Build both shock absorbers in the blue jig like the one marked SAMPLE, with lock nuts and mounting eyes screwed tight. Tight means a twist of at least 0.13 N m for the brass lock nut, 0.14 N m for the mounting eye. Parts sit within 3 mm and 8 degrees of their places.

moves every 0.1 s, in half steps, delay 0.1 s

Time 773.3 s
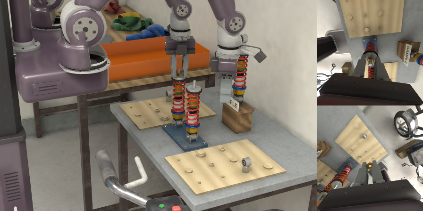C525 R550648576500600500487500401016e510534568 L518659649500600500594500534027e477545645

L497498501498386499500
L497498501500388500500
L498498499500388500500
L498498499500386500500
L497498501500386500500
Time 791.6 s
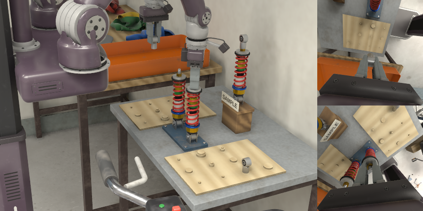C525 R532657622500600500490500400016e501543596 L496644692500600500409500459018e458532667

hold
hold
hold
R499498497500546500500
R499498497500594500500
R499498497500614500500
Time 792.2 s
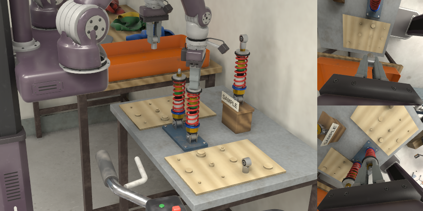C525 R532657622500600500449500414016e501543596 L496644692500600500409500459018e458532667

R499498497498614499500
R499498497498614499500
R499498497500616500500
R500498500500616500500
R501498498500614500500
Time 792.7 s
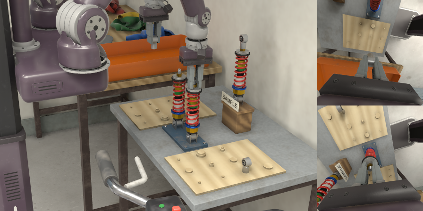C525 R532657622500600500400500492016e501543596 L496644692500600500409500459018e458532667

R501498498500612500500
R501498498500614500500
R501498498500614500500
R501498498500614500500
R501498498500616500500
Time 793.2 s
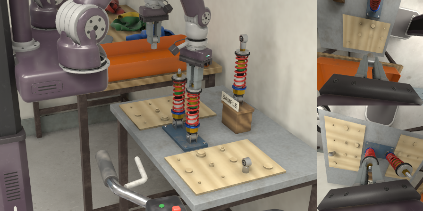C525 R531657622500600500453500588016e501544596 L496644692500600500409500459018e458532667

R501498498500614500500
R501498498500614500500
R501498498500614500500
R501498498500614500500
R501498498500614500500
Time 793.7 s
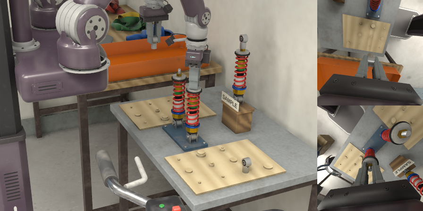C525 R531657623500600500545500589016e501544596 L496644692500600500409500459018e458532667

R502498496500614500500
R502498496500614500500
R502498496498614499500
R502498496498616499500
R500498496500616500500
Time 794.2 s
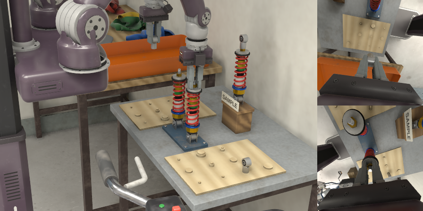C525 R532657623500600500600500504016e501544596 L496644692500600500409500459018e458532667

R500498496500608500500
R500498496500584500500
R499498497500556500514
R499498497500528500511
hold
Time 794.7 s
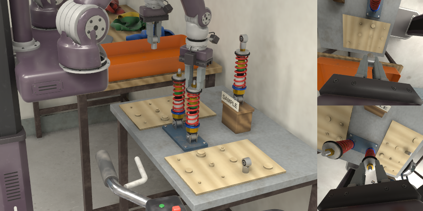C525 R532657622500600500581500441027e501544596 L496644692500600500409500459018e458532667

L498498499
hold
hold
R499498497
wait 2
R499498497500454500500
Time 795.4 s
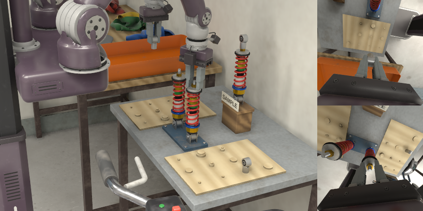C525 R532657622500600500581500442027e501544596 L496644692500600500409500459018e458532667

R498498499500406500500
R498498499500386500500
R499498497500386500500
R499498497500386500500
R498498499502386501500
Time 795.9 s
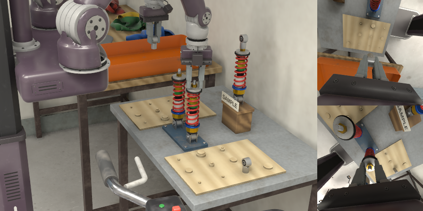C525 R532657622500600499597500524027e501544596 L496644692500600500409500459018e458532667

R498498499502386501500
R499498497502386501500
R499498497500388500500
R499498497500388500500
R498498499502386501500
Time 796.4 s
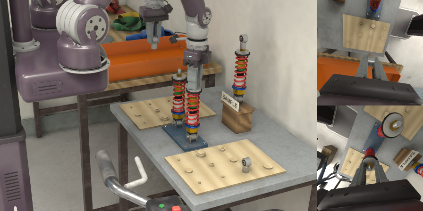C525 R532657622500600499527500596027e501544596 L496644692500600500409500459018e458532667

R498498499502384501500e506496505 Le500500500
R499498497500386500500
R499500497500386500500
R499500497500388500500
R499498497500386500500
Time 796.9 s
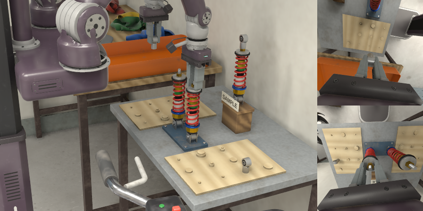C525 R532657622500600500422500563027e501543597 L496644692500600500409500459018e458532667

R498498499502386501500
R498498499502386501500
R499498497501386498500
R499498497501386498500
R497498497500386500500
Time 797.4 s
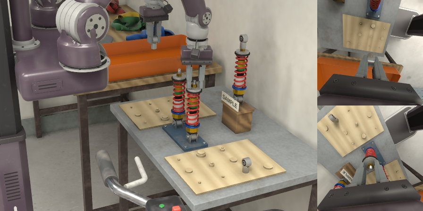C525 R532657622500600500407500463027e501543597 L496644692500600500409500459018e458532667

R499496497500386500500
R498496499502386501500
R498498499502390501500
R499500497501414498500
R499498497501446498473
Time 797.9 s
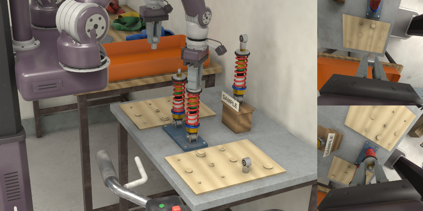C525 R532657622500600500473500404027e501543597 L496644692500600500409500459018e458532667

R498498499500474500500
R498498499500492500500
hold
hold
hold
R499498497500548500500
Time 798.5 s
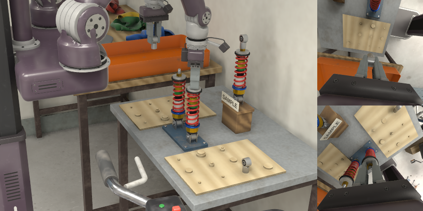C525 R532657622500600500490500400016e501543597 L496644692500600500409500459018e458532667

R499498497500594500500
R499498497500612500500
R498498499500612500500
R498498499500616500500
R498498499500614500500
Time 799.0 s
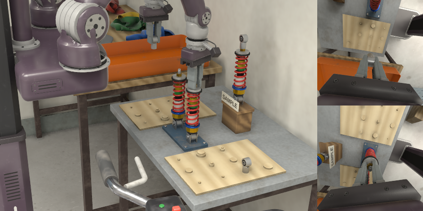C525 R532657622500600500418500442016e501543596 L496644692500600500409500459018e458532667

R500498500500614500500
R500498500500614500500
R500498500500614500500
R500498500500614500500
R500498500500614500500
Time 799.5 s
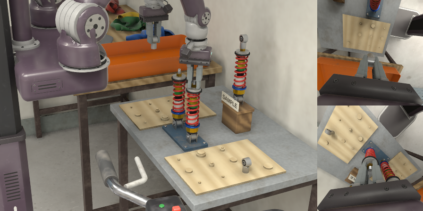C525 R531657622500600500410500543016e501543597 L496644692500600500409500459018e458532667

R501498498500614500500
R501498498500614500500
R501498498500614500500
R503498499500614500500
R501498498500616500500
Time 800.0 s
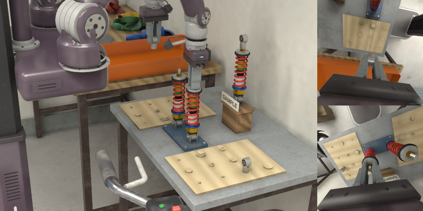C525 R531657622500600500504500600016e501543597 L496644692500600500409500459018e458532667

R501498498500614500500
R502498496500614500500
R502498496498614499500
R502498496498614499500
R502498496500612500500
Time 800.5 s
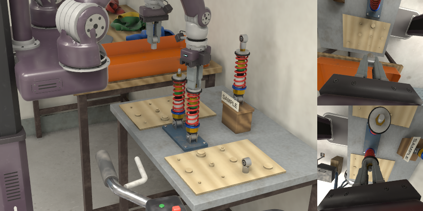C525 R531657623500600500584500554016e501543597 L496644692500600500409500459018e458532667

R502498496500612500500
R500498496498612499500
R500498496498608499500
R500498496498586499500
R500498496500554500515
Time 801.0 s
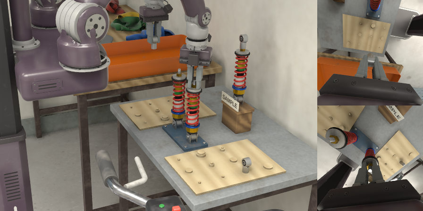C525 R532657623500600500591500458016e501543596 L496644692500600500409500459018e458532667

R500498496500528500511
hold
hold
hold
hold
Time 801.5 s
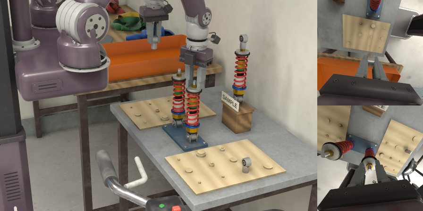C525 R532657622500600500581500442031e501543596 L496644692500600500409500459018e458532667

R498498499500500500506
hold
hold
hold
R499498497500452500500
R499498497500406500500
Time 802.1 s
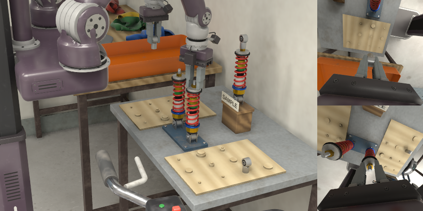C525 R532657622500600500584500445027e501543596 L496644692500600500409500459018e458532667

R498498499500388500500
R498498499500386500500
R499500497502384501500
R499498497502384501500
R499498497502386501500
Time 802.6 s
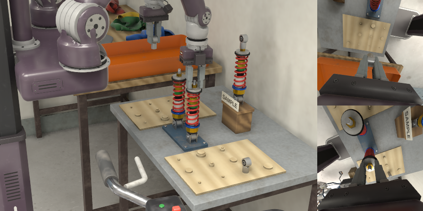C525 R532657622500600500590500544027e501544596 L496644692500600500409500459018e458532667

R497498497500386500500
R497498497500386500500
R498498499500386500500
R498498499502386501500
R499500497502384501500
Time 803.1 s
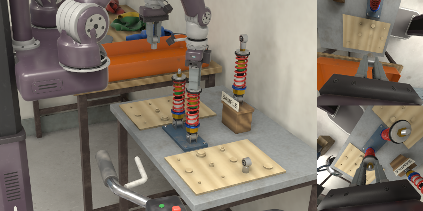C525 R532657623500600500495500600027e501543596 L496644692500600500409500459018e458532667

R499498497500386500500
R499498497500388500500
R498498499500386500500
R498498499500388500500
R498498499500386500500
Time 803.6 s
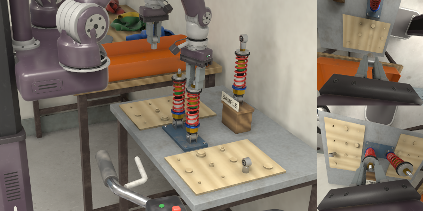C525 R532657623500600500410500545027e501544596 L496644692500600500409500459018e458532667

R499498497502386501500
R499498497502386501500
R499498497501386498500
R499498497501386498500
R498498499500386500500
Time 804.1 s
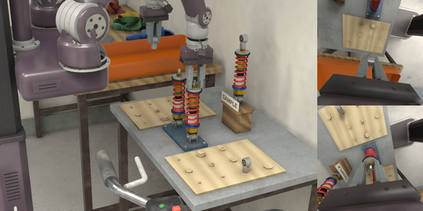C525 R532657622500600500412500453027e501543596 L496644692500600500409500459018e458532667

R498498499500386500500
R499498497502390501500
R499498497502416501500
R499498497501446498473
R498498499501474498500
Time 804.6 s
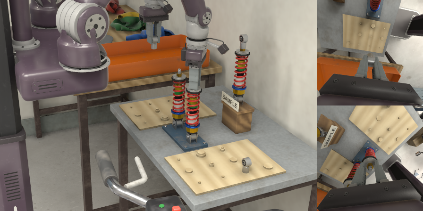C525 R532657622500600500487500401027e501544596 L496644692500600500409500459018e458532667

R498498499500492500500
hold
hold
hold
R499498497500548500500
R499498497500594500500
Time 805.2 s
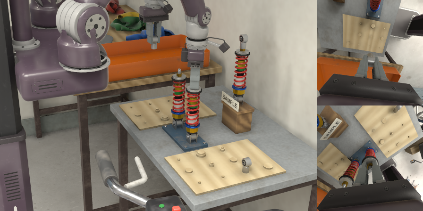C525 R532657622500600500487500401016e501544596 L496644692500600500409500459018e458532667

R498498499500612500500
R498498499500612500500
R498498499500614500500
R498498499500614500500
R500498500500614500500
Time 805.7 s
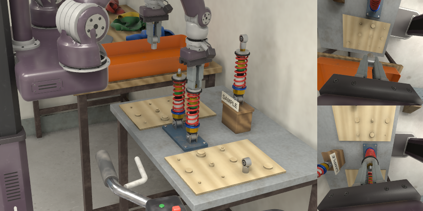C525 R532657622500600500408500461016e501544596 L496644692500600500409500459018e458532667

R500498500500614500500
R500498500500616500500
R500498500500616500500
R500498500500612500500
R501498498500614500500
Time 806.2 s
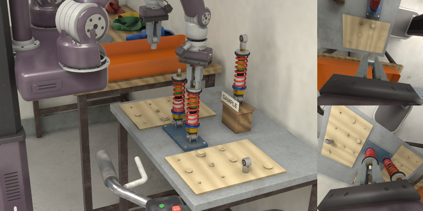C525 R531657622500600500421500561016e501544596 L496644692500600500409500459018e458532667

R501498498500614500500
R503498499498614499500
R503498499498612499500
R501498498500614500500
R501498498500614500500
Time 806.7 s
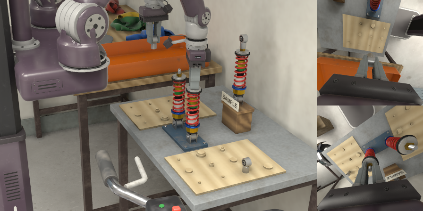C525 R531657623500600500514500599016e501544596 L496644692500600500409500459018e458532667

R502498496500614500500
R502498496500614500500
R502498496498614499500
R502498496498614499500
R502498496498614499500
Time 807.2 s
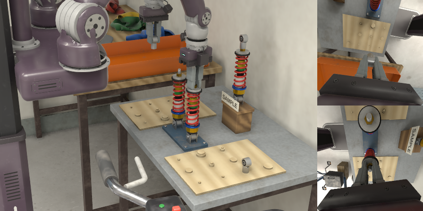C525 R532657623499600500597501526016e501544596 L496644692500600500409500459018e458532667

R500498496498612499500
R500498496498610499500
R500498496498586499500
R500498496498556499515
R500498496498526499511
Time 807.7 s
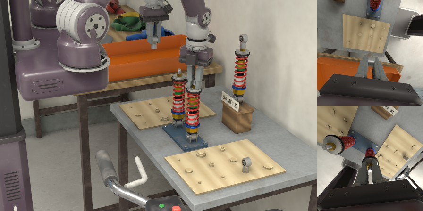C525 R532658623500600500586501449016e501544596 L496644692500600500409500459018e458532667

R499498497500508500500
hold
hold
hold
R499498497500452500500
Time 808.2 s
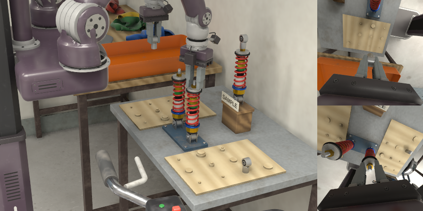C525 R532657623499600500582501442027e501544596 L496644692500600500409500459018e458532667

R499498497501406498500
R499498497501388498500
R498498499500386500500
R498498499500386500500
R499498497502386501500
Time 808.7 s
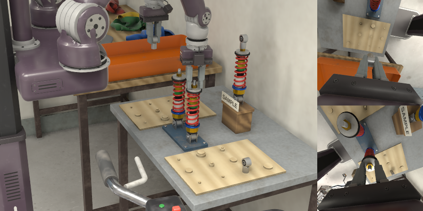C525 R532657623500600500594500535027e501544596 L496644692500600500409500459018e458532667

R499498497502386501500
R499498497500386500500
R499498497500386500500
R496498498500386500500
R498498499500386500500
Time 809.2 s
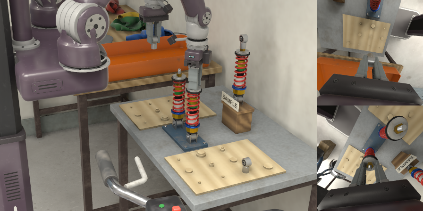C525 R532657622500600500516500599027e501544596 L496644692500600500409500459018e458532667

R499498497500386500500
R499498497500386500500
R499498497502386501500
R498498499502384501500
R499498497500386500500
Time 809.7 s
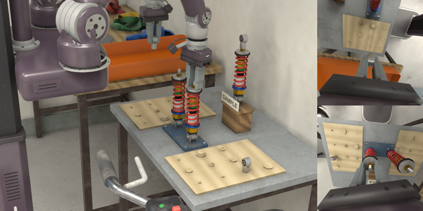C525 R532657622500600500422500562027e501544596 L496644692500600500409500459018e458532667

R499498497500386500500
R498498499500386500500
R498498499501386498500
R497498497501388498500
R499498497500386500500
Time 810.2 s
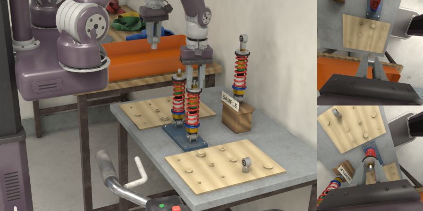C525 R532657622500600500407500462027e500544596 L496644692500600500409500459018e458532667

R499498497500386500500
R498500499502386501500
R498500499502392501500
R499498497500414500500
R499498497501444498473
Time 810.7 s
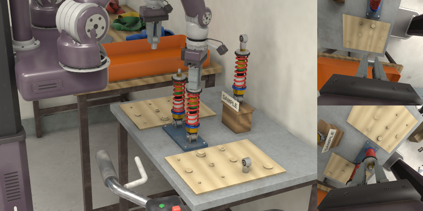C525 R532657622500600500479500402027e501544596 L496644692500600500409500459018e458532667

R498498499501472498500
R498498499500492500500
hold
hold
hold
R499498497500550500500
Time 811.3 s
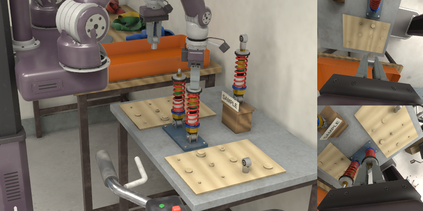C525 R532657622500600500491500400016e501544596 L496644692500600500409500459018e458532667

R499498497500598500500
R499498497500618500500
R498498499500618500500
R498498499500620500500
R498498499500620500500
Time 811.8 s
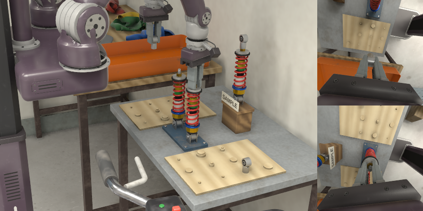C525 R532657622500600500416500446016e500544596 L496644692500600500409500459018e458532667

R500498500500620500500
R500498500500620500500
R500498500500620500500
R500498500500620500500
R500498500500620500500
